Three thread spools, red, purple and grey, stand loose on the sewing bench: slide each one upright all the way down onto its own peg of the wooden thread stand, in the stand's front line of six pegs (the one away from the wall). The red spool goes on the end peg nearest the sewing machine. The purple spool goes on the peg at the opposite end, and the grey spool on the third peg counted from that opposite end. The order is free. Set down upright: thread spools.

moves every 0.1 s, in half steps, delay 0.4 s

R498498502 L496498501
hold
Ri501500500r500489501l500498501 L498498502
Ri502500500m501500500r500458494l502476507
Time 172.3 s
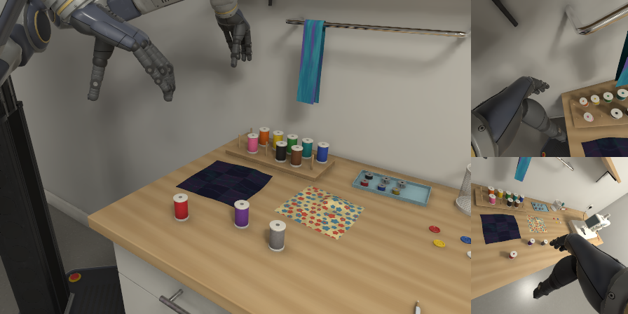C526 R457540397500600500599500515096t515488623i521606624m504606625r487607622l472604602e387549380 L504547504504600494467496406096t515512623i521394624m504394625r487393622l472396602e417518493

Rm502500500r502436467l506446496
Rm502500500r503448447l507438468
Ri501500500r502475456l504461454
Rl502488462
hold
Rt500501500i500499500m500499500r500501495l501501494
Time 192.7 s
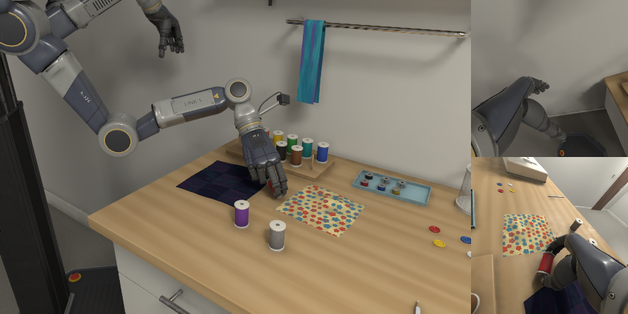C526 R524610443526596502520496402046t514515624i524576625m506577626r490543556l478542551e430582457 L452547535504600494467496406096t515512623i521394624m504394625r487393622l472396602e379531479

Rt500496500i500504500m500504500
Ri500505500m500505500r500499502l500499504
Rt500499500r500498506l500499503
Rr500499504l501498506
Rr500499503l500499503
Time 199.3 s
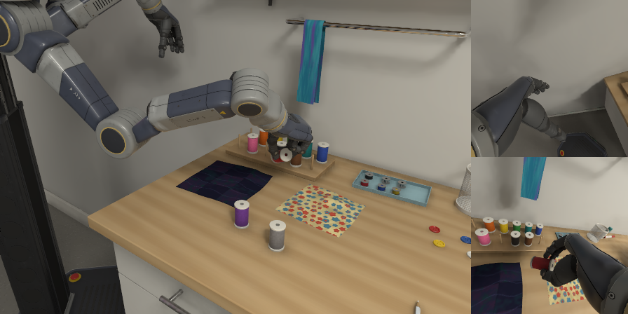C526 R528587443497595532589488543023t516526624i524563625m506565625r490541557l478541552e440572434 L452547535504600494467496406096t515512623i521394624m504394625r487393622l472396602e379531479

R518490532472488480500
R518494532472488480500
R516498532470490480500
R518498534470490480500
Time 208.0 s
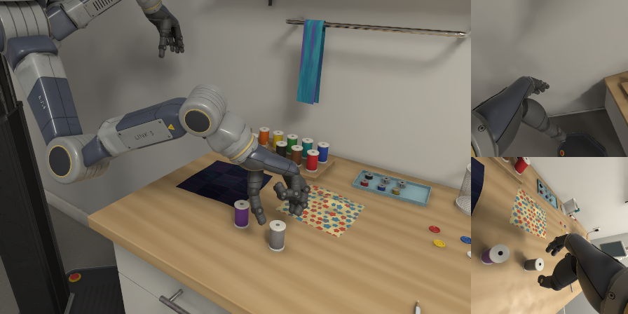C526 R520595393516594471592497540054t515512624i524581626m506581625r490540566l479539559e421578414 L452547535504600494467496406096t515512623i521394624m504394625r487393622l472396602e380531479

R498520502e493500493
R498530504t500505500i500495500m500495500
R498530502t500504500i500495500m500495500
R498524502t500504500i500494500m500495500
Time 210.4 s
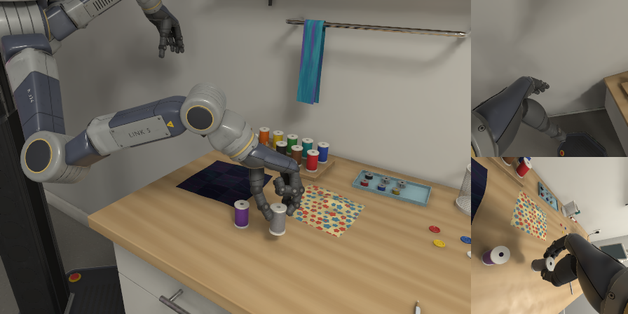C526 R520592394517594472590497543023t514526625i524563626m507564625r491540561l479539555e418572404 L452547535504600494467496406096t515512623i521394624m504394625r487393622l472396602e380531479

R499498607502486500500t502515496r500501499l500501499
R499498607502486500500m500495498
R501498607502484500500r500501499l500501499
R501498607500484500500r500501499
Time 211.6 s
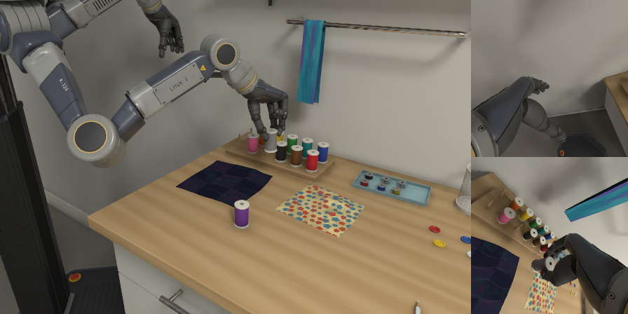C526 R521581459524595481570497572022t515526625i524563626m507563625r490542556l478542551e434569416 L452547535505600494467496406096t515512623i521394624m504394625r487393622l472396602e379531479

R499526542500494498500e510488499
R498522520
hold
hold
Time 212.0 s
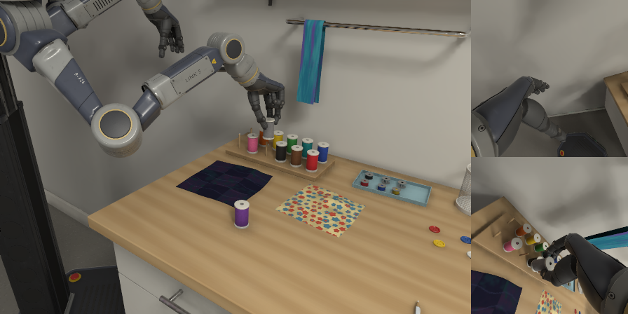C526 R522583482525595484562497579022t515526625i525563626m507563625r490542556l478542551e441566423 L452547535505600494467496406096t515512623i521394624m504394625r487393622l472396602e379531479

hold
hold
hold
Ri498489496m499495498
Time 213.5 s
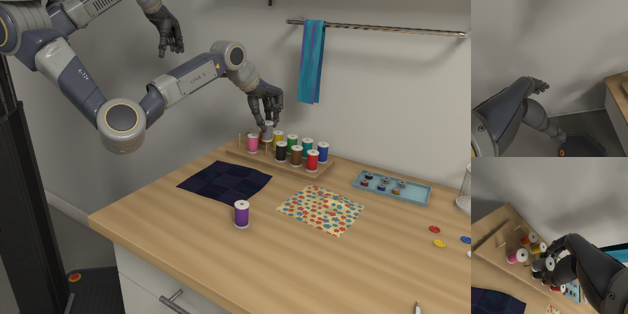C526 R522588488524596487560496580022t515526625i525563626m506563625r490542556l478542551e443565423 L452547535504600494467496406096t515512623i521394624m504394625r487393622l472396602e379532479

R498508502
R498508502
R498508502
R498510502
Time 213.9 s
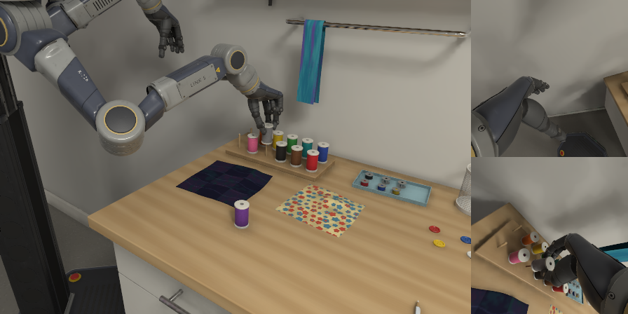C526 R522590488524596487560496580022t515526625i525563626m506563625r490542556l478542551e442566424 L452547535504600494467496406096t515512623i521394624m504394625r487393622l472396602e379532479

R498510502
R498508502
R498508502
R498508502
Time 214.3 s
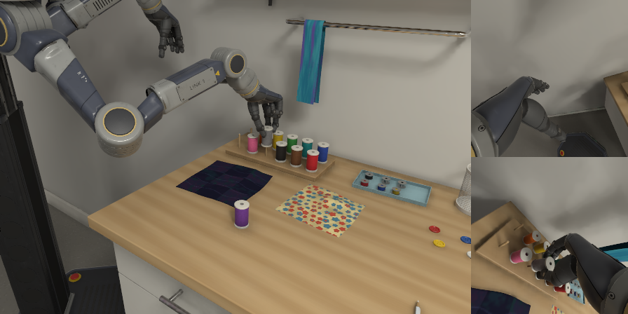C526 R522592488524596487560496580022t515526625i525563626m506563625r490542556l478542551e441567424 L452547535504600494467496406096t515512623i521394624m504394625r487393622l472396602e379532479

R498508502
R498508502
R498508502
R496508500
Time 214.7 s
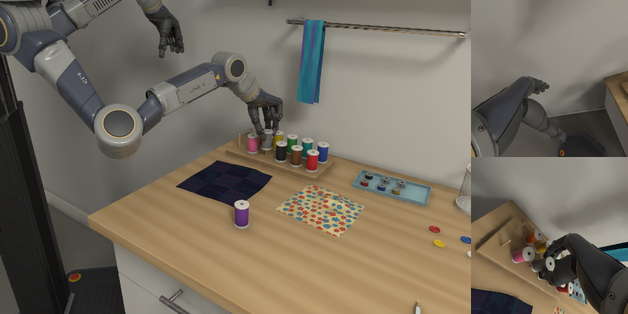C526 R522594488524596487560496580022t515526625i525563626m506563625r490542556l478542551e440568424 L452547535504600494467496406096t515512623i521394624m504394625r487393622l472396602e379532479

R496510501i497488496m500496499
R498508502
R498508502
R498508502
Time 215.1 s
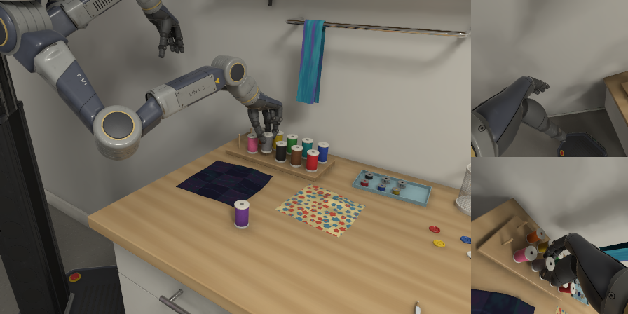C526 R522597488524596487560496580022t515526625i525563626m506563625r490542556l478542551e440569424 L452547535504600494467496406096t515512623i521394624m504394625r487393622l472396602e379532479

R498508502
R498506502
hold
hold
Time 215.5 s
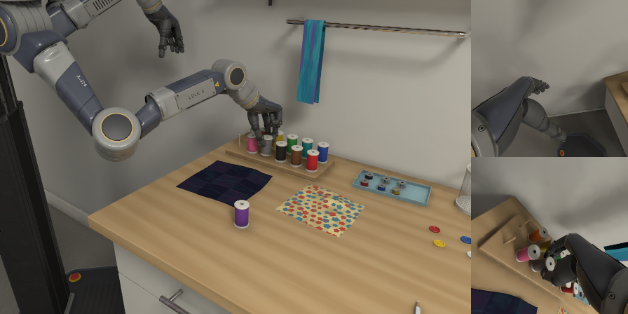C526 R522599488524596487560496580022t515526625i524563626m506563625r490542556l478542551e439570424 L452547535504600494467496406096t515512623i521394624m504394625r487393622l472396602e379532479

Rt502511498i499492498m500497499
R498498502t500502500i500498500m500499500
R498496502t500499500i500501500m500501500
R498494502t500498500i500502500m500503500
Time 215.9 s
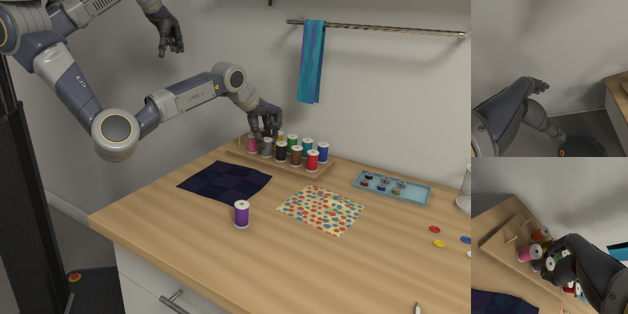C526 R522600488524596487560496580022t515526625i524563626m506563625r490542556l478542551e438570425 L452547535505600494467496406096t515512623i521394624m504394625r487393622l472396602e379532479

R498480502t500497500i500504500m500504500
R496464500t500495500i500507500m500506500r500500501l500500501
R495442491500502500500t501488499i500514499m500514500r500500503l500498504e514476488
R491430479500506500500i500514499m500514500r500499503l500499503e513472479
R484438450498510500500t501493500r500498507l501498505
R478456421498514500500t500498500i500504500l501500503
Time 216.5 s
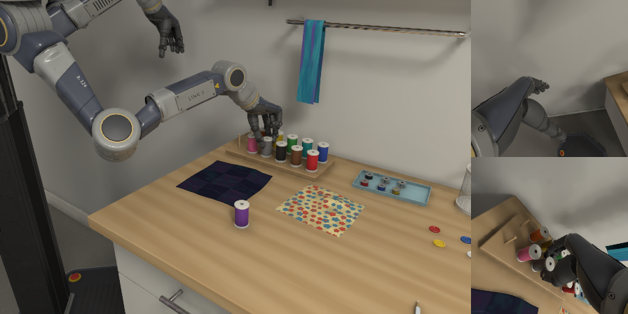C526 R522600488524596487560496580027t514523625i524565626m506565625r490542556l478542551e439570424 L452547535504600494467496406096t515512623i521394624m504394625r487393622l472396602e380532479

R473476406498516500500r500500504l500500503
R472492402498516500500r500500502l500500502
R474500402498514500500r500500502
R474502404498514500500l500500501e450516464
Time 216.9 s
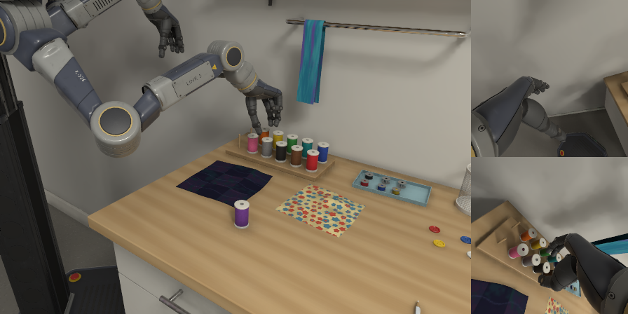C526 R521586482524596486563496578053t515512624i524581625m506580625r490541560l478540554e440566420 L452547535504600494467496406096t515512623i521394624m504394625r487393622l472396602e379531479

R474504404498516500500l500500501e448514467
R472504402498516500500e449514473
R474504402498516500500
R474506402498516500500
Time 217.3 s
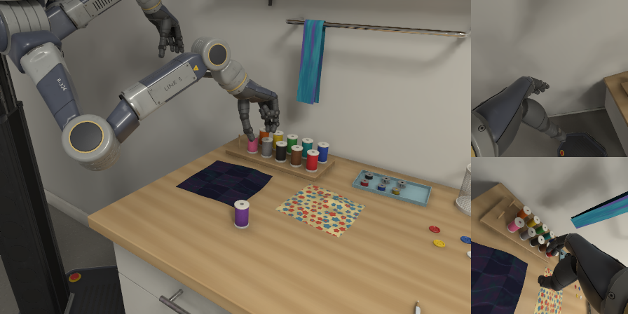C526 R515583460522596482572496570055t515512624i524582625m506581625r490541565l478540558e430570412 L452547535504600494467496406096t515512623i521394624m504394625r487393622l472396602e379531479

R474512402498516500500
R473518406498514500500l501499501
R478526417498514500500
R482536433498512500500e462514501
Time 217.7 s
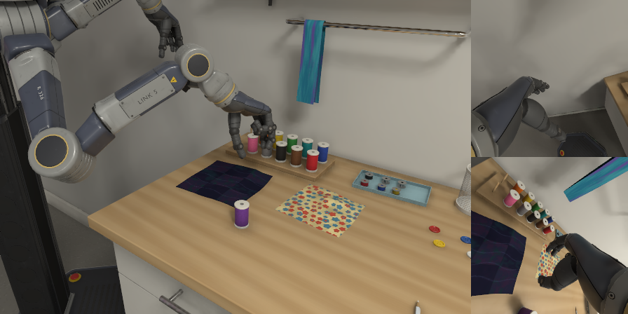C526 R510584438521596479579496561055t515512624i524582625m506581625r490541566l478540559e418573405 L452547535504600494467496406096t515512623i521394624m504394625r487393622l472396602e380531479

R487538458498508500500
R492532481
R497518496
R498504502
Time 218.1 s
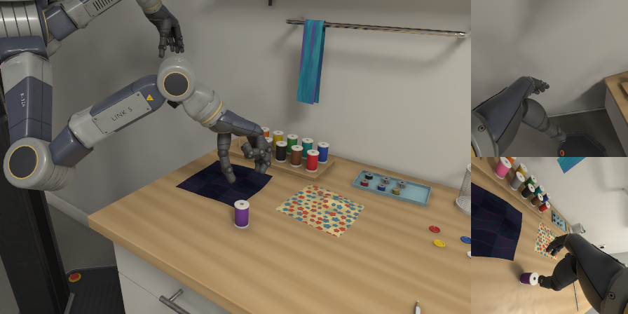C526 R505589417518595476586496551054t515512624i524582625m506581625r490540566l479539560e408577404 L452547535504600494467496406096t515512623i521394624m504394625r487393622l472396602e380531479

hold
hold
hold
hold
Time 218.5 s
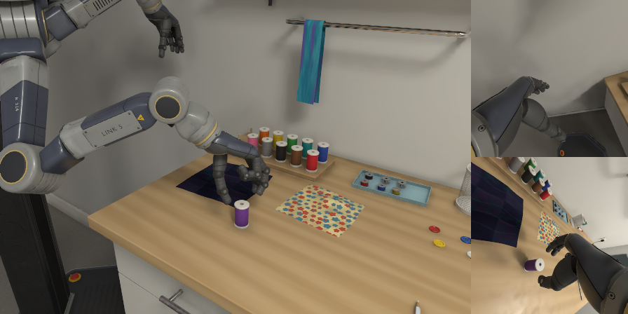C526 R503596411518595475588497548054t515512624i524582625m506581625r490540566l479539560e403580406 L452547535504600494467496406096t515512623i521394624m504394625r487393622l472396602e380531479

Re498492488
Re493484477
Rt500501500i500499500m500499500e491480473
R498506502500502500500t500505500i500495500m500495500
R496518501e492502499
R498528502t500505500i500495500m500495500e489508507
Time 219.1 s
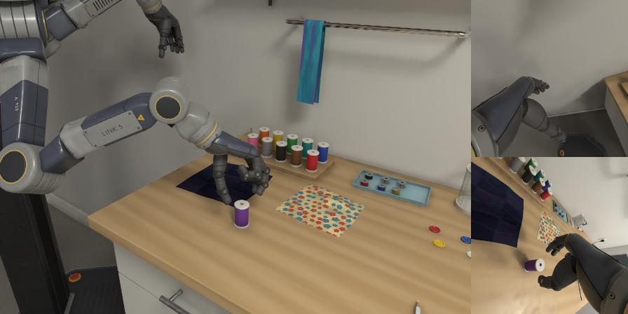C526 R503596411518595475587497548054t515512624i524582625m506581625r490540566l479539560e403579405 L452547535504600494467496406096t515512623i521394624m504394625r487393622l472396602e380531479

R498530502t500504500i500495500m500495500e491510511
R498524502t500504500i500495500m500495500e493510509
R498514502t500504500i500495500m500495500e495506505
R498506502t500504500i500495500m500495500e498504504
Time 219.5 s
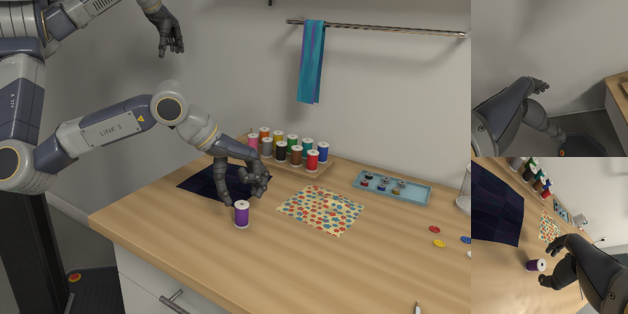C526 R503598411517595474588497548047t515515624i524578625m506578625r490540566l479539560e401577402 L452547535504600494467496406096t515512623i521394624m504394625r487393622l472396602e380531479

Rt500504500i500495500m500495500e498500502
Rt500504500i500495500m500495500
Rt500504500i500495500m500495500
Rt500504500i500495500m500495500
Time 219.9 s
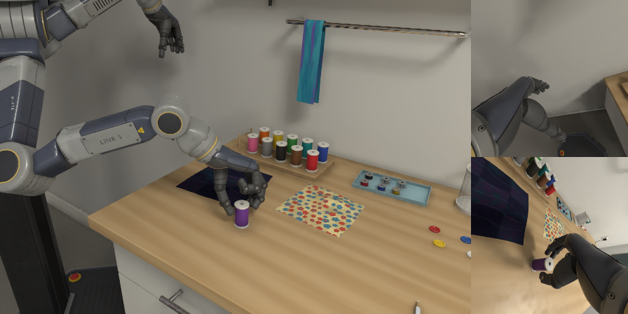C526 R503603411517595474588497548037t515520624i524572625m506572625r490540566l479539560e400579404 L452547535504600494467496406096t515512623i521394624m504394625r487393622l472396602e380531479

Rt500505500i500495500m500495500
Rt500502500i500499500m500499500
Rt500508498i499498499m500497498r500500499l500500499
R498500502t501513496i499496498m500495497r500500497l500500497
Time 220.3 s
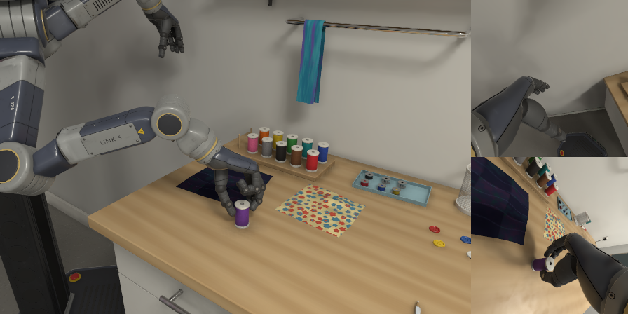C526 R503604411517595474588497548027t515524624i524566625m506566626r490540566l479539560e400579404 L452547535504600494467496406096t515512623i521394624m504394625r487393622l472396602e380531479

Rt501516496i499493498m500493497l501500497
R498488502t501514496r500500497
R498470502i499492498m500492497r500500497l501501497
R497446506500496498500t501514497
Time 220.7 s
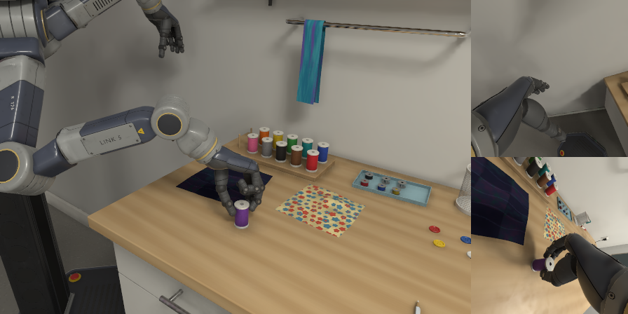C526 R503603411517595474588497548025t515525625i524564626m506564626r490540566l479539560e400579404 L452547535504600494467496406096t515512623i521394624m504394625r487393622l472396602e380531479

R498424514500494498500r500500497
R498418534500490500500r500500497l500500498
R498428562500488502500e537466474
R498448584500488502500t501515496i498494498r500501497l500500498
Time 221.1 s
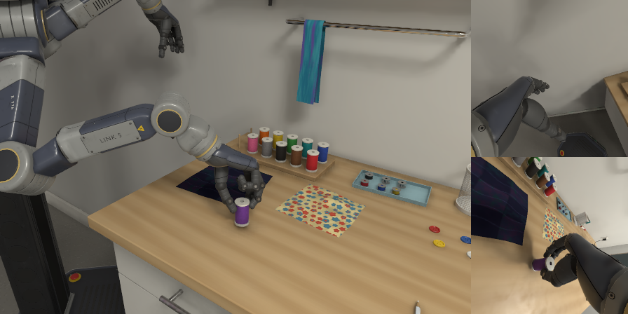C526 R503601411517595474588497548023t515526624i524564625m506564625r490540562l479539556e400578403 L452547535504600494467496406096t515512623i521394624m504394625r487393622l472396602e380531479

R498472596500488500500
R499488603502486500500
R499496605502486500500i499493498r499501499l500501499
R497498604502488500500e540496517
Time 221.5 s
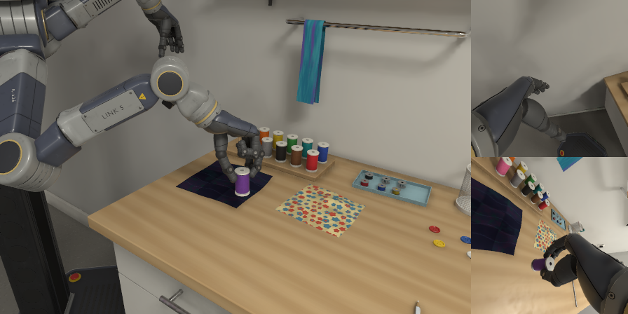C526 R503585418519595476584497554023t515526624i524563625m506564625r491540559l479540553e407572398 L452547535505600494467496406096t515512623i521394624m504394625r487393622l472396602e380531479

R497498604502488500500
R499498605500486500500r500502499l500501499
R499498605500486500500
R497498602500488500500
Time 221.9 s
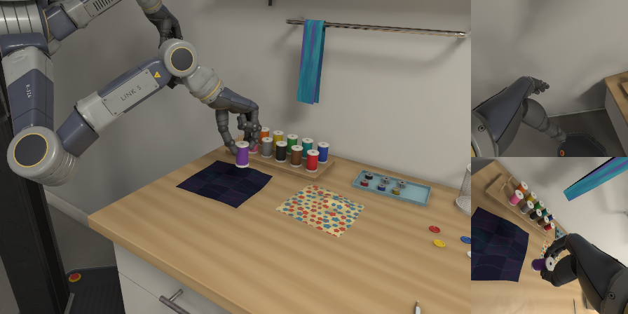C526 R503581440521595478578497562023t515526624i523564625m506564625r490541557l479540552e415571401 L452547535504600494467496406096t515512623i521394624m504394625r487393622l472396602e380531479

R497498602502488500500e550486534
R499500605502486500500e550484538
R499502605502486500500e549486544
R498506600500488500500e544490548
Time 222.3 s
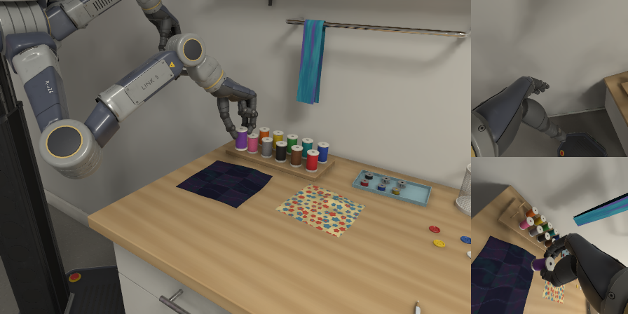C526 R503581463522596481572497569023t515526624i524564625m506564625r490543556l478541551e426569406 L452547535505600494467496406096t515512623i521394624m504394625r487393622l472396602e380532479

R496512594500488498500e542478537
R497520572502492498500e534468516
R499526542502496500500e520474500
R498522518e510484497
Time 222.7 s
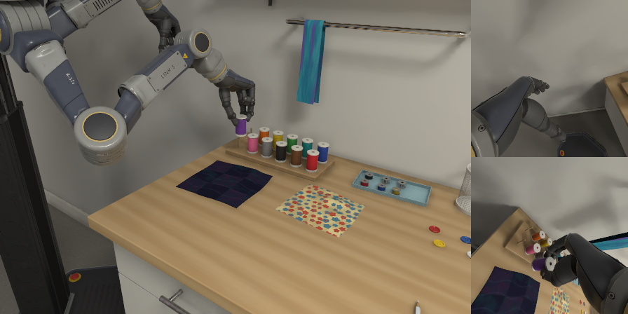C526 R504582485523596484565497576023t515526624i524564625m506564625r490543556l478542551e437566415 L452547535505600494467496406096t515512623i521394624m504394625r487393622l472396602e379531479

R497508506500498498500
hold
hold
hold
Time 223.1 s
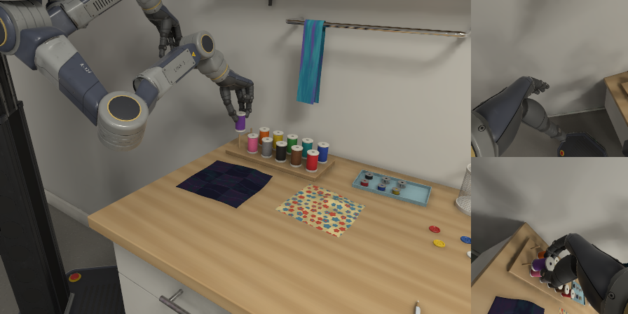C526 R504586501524596485560497580023t515526624i524564625m506564625r490543556l478542551e444561420 L452547536505600494467496406096t515512623i521394624m504394625r487393622l472396602e379532479

R496500501
R494500501500500502500
R494502501
R496506501
R498508502
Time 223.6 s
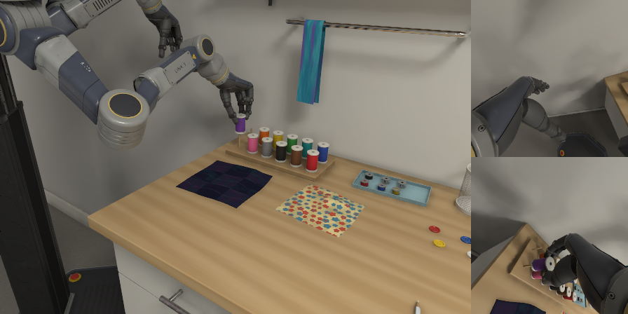C526 R504587502525596486559496580023t515526624i524564625m506564625r490543556l478542551e445560420 L452547535504600494467496406096t515512623i521394624m504394625r487393622l472396602e379532479

R498508502
R498508502
R498510502
R498510502
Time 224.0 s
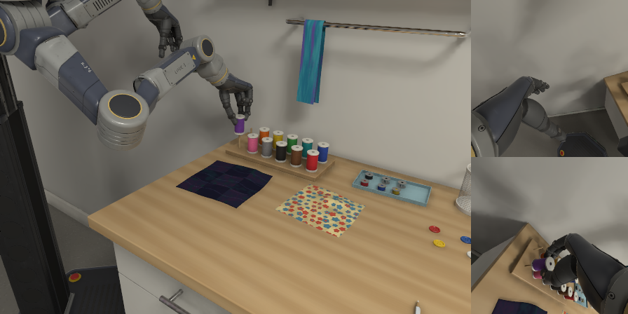C526 R503588502524596486559497580023t515526624i524564625m506564625r490543556l478542551e444560420 L452547535504600494467496406096t515512623i521394624m504394625r487393622l472396602e379531479

R498508502
R498508502
R498508502
R496508501
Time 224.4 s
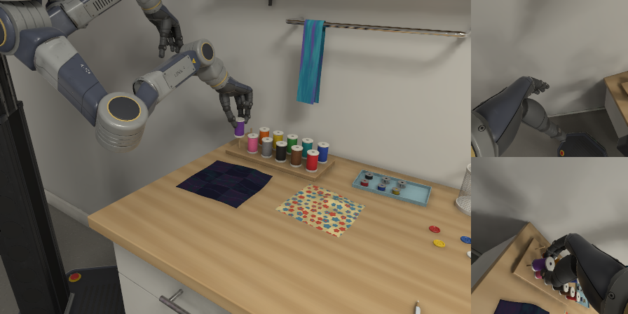C526 R503591502524596486560497580023t515526624i524564625m506564625r490543556l478542551e443562420 L452547535504600494467496406096t515512623i521394624m504394625r487393622l472396602e379531479

R496508501
R498510502
R498510502
R498508502
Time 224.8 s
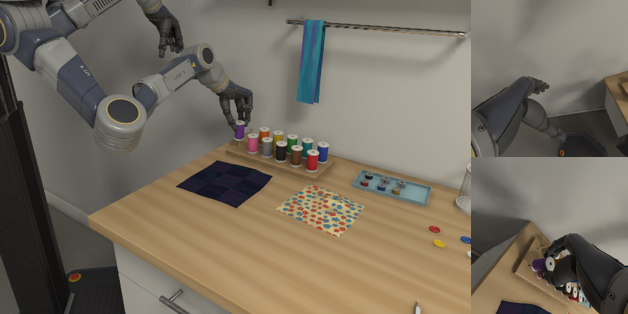C526 R503593502524596486560497580023t515526624i524564625m506564625r490543556l478542551e443563420 L452547535504600494467496406096t515512623i521394624m504394625r487393622l472396602e379532479

R498508502
R498510502
R498510500
R498508500
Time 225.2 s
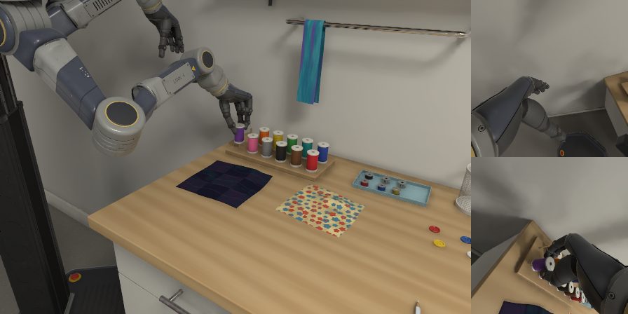C526 R503595502524596486559497580023t515526624i524564625m506564625r490543556l478542551e442564420 L452547535504600494467496406096t515512623i521394624m504394625r487393622l472396602e379532479

R498508502
R498508502
R498508502
R498506502
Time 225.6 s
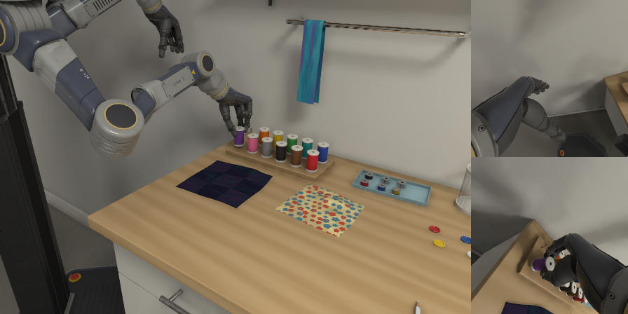C526 R503598502524596486560497580023t515526624i524564625m506564625r490543556l478542551e441565420 L452547535504600494467496406096t515512623i521394624m504394625r487393622l472396602e379532479

hold
hold
Rt501510498i500496499m499495499
R498498502t500503500i500499500m500498500
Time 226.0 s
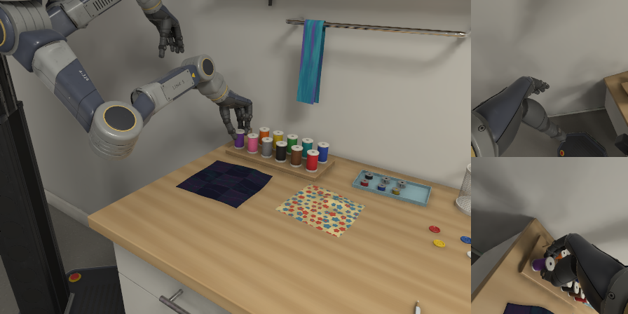C526 R503600502524596486560497580023t515526624i524564625m506564625r490543556l478542551e440566420 L452547535504600494467496406096t515512623i521394624m504394625r487393622l472396602e379532479

R498496502t500499500i500501500m500501500
R498494502t500498500i500502500m501502500
R496482501t500497500i500504500m500504500
R496468500t500496500i500506500m500505500
R494450499t500489500i500513500m500513500r500499502l500499501e517474494
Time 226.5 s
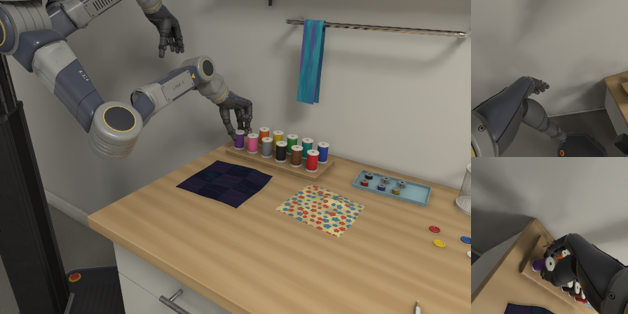C526 R503600502524596486560497580024t515525625i524564625m506564626r490543556l478542551e440566420 L452547535504600494467496406096t515512623i521394624m504394625r487393622l472396602e379532479

R489434495t500483500i500518500m500519500r500498506l500498505
R474426483t500487500i500515500r500498504l500499504
R458428468r500498506l501499506
R441440456r500499505
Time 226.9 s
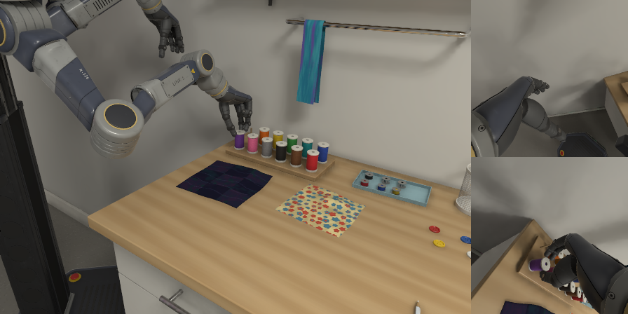C526 R503595501524596486560497580033t515521625i524569625m506569626r490543556l478542551e441565420 L452547535504600494467496406096t515512623i521394624m504394625r487393622l472396602e379532479

R434452451r500499505l501499504e475494457
R436464452r500500502l500500502e471496458
R443472459r500500501e472498464
R457480470r500500501l500500501
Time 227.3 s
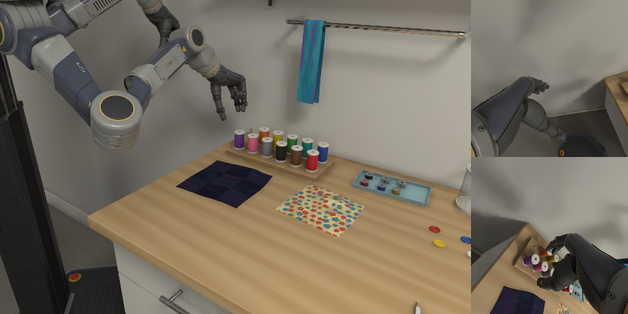C526 R496580496525596486560496580064t515507625i524586626m506587626r490541562l478540556e442560416 L452547535504600494467496406096t515512623i521394624m504394625r487393622l472396602e379531479

R472488480
R485494492
hold
R498498502
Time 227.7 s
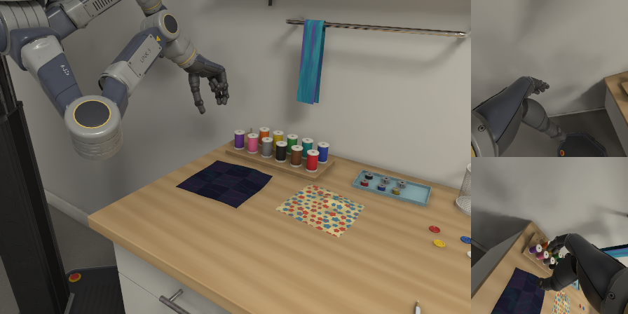C526 R483573486525596486559496580065t515507625i524586626m506587626r490540565l478539559e436559407 L452547535504600494467496406096t515512623i521394624m504394625r487393622l472396602e380531479

hold
hold
hold
hold
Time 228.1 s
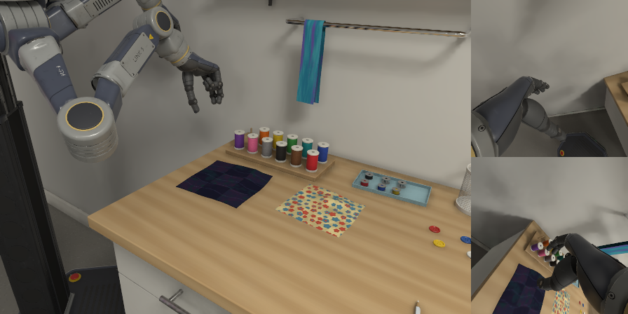C526 R481572484524596486560497580065t515507625i524586626m506587626r490540566l479539560e434559405 L452547535504600494467496406096t515512623i521394624m504394625r487393622l472396602e380531479

hold
hold
hold
hold
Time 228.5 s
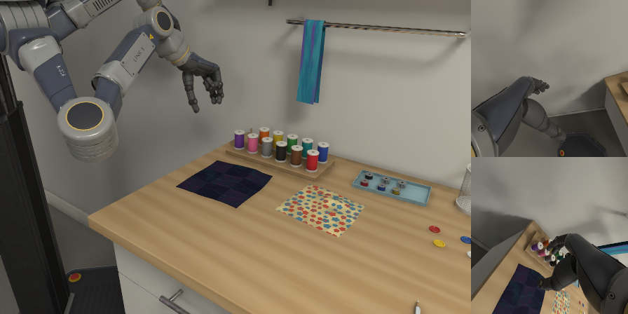C526 R481571484524596486560497580065t515507625i524586626m506587626r490540566l479539560e434559405 L452547535504600494467496406096t515512623i521394624m504394625r487393622l472396602e380531479

hold
hold
hold
hold
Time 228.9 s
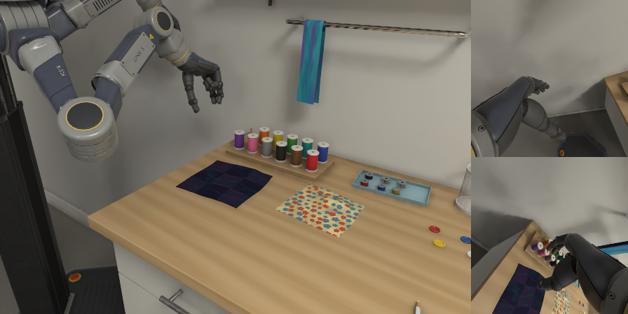C526 R481571484524596486560497580065t515507625i524586626m506587626r490540566l479539560e434559405 L452547535504600494467496406096t515512623i521394624m504394625r487393622l472396602e380531479

done
